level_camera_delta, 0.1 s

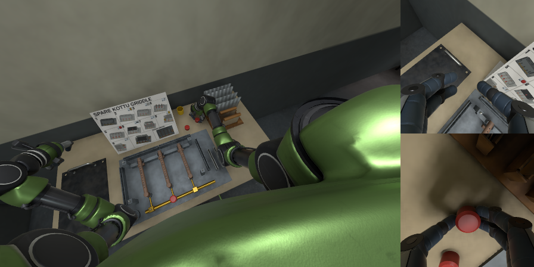R -22 828 572, 0 100 0, 93 0 -38, 27, tips 0 -23 145, 12 21 146, -12 21 147. L -556 514 186, -46 83 31, 48 -6 88, 30, tips 0 24 145, 12 -23 147, -12 -23 147. Base. Camera 845, 0 88 48, 100 0 0

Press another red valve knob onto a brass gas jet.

R499486500500500500483t500525488i500481492m500480492 L500500500500500500501t500501500i500500500m500499500 B500500500
